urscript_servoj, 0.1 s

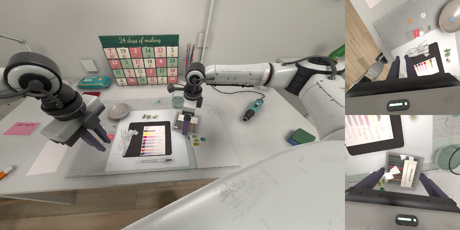R joints 84 52 -93 107 -96 83 2, 445 -235 23, 1 1 -100, 80 -59 0, 128. L joints 96 36 -90 112 -84 91 -50, 404 118 118, 0 0 -100, 81 -59 0, 20. Torso joints 265. Base. Head -22 49. Camera 142 -30 481, 61 -25 -75, -38 -92 0
servoj([1.4651, 0.8991, -1.6228, 1.8595, -1.6752, 1.4504, 0.0342]) # right
rq_move(0) # right
servoj([1.6704, 0.6215, -1.5665, 1.9466, -1.4706, 1.5953, -0.8694]) # left
rq_move(216) # left
set_torso([0.265])
set_base([0.000, 0.000, 0.0000])
set_head([-0.3911, 0.8512])

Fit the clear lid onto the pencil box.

servoj([1.4658, 0.8992, -1.6232, 1.8619, -1.6775, 1.4499, 0.0361]) # right
servoj([1.6713, 0.6209, -1.5660, 1.9461, -1.4698, 1.5961, -0.8692]) # left
set_base([0.000, 0.000, -0.0001])
